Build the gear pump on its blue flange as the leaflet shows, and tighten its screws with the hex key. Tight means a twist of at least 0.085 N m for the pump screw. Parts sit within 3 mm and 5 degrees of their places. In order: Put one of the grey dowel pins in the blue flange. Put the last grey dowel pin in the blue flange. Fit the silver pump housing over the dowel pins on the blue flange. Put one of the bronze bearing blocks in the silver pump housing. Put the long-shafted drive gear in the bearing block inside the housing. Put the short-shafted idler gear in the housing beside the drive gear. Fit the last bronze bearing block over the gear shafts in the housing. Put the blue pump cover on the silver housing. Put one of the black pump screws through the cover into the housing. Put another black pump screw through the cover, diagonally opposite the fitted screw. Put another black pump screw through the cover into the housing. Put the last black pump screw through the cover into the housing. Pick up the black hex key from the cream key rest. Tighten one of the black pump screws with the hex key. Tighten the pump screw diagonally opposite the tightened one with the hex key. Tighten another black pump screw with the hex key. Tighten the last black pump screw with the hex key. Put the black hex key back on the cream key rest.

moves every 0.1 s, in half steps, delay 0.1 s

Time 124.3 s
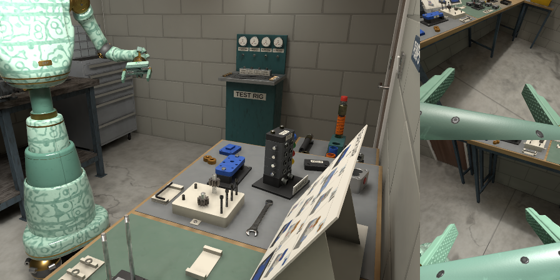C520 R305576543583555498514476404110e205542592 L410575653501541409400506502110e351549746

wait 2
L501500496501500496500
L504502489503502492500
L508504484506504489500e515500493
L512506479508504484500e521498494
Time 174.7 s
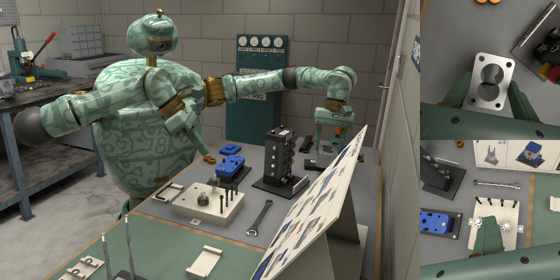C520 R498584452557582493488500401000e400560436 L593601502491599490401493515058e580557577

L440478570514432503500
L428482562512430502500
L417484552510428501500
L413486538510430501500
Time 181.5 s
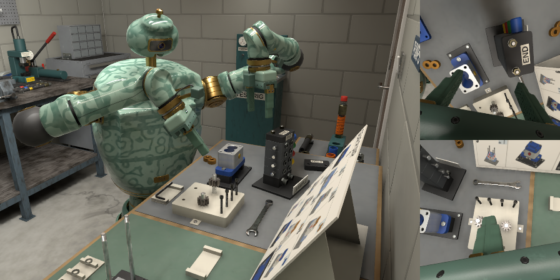C520 R498584452557582493488500401000e400560436 L544569494506600493528491404085e573538561

L611520453476590483500
L610534451475592479500
L604546449475588475500
L596556446474584472500
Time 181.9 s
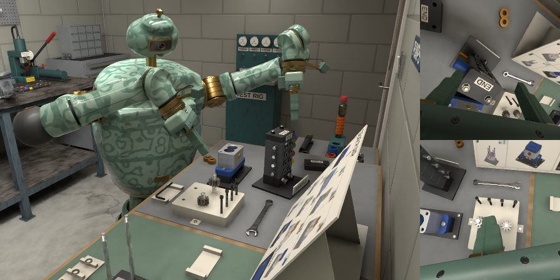C520 R498584452557582493488500401000e400560436 L568574484504596472460476412085e577547567

L590568446475582468500
L583576448476576464500
L571584448476570464500e509546505
L557592450478562465500e507544498
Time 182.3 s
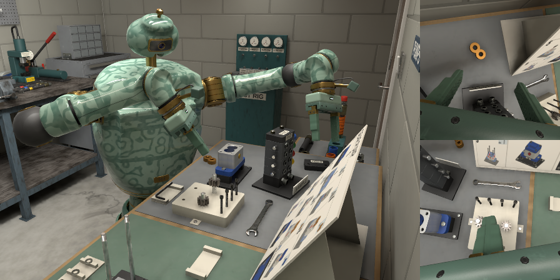C520 R498584452557582493488500401000e400560436 L585587473503589455417478449085e579555568

L541596455481552468500e506544489
L520594458484540473500e504542489
L502576469488528479500
L491552482492518487500
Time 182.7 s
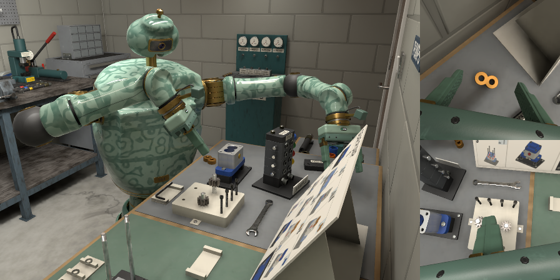C520 R498584452557582493488500401000e400560436 L594606463502582443401494489085e580564566

L491528490
L494512498499502497500
L497502501
hold
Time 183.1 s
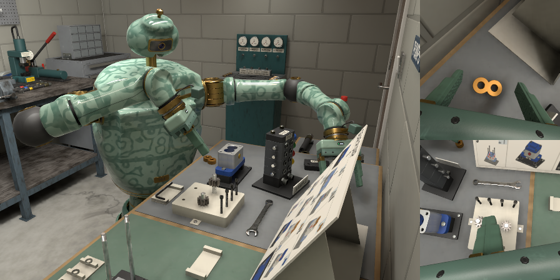C520 R498584452557582493488500401000e400560436 L593613460502580440400500497085e581567566

L500498500500500500490
L500506500
L498514499
L498522499
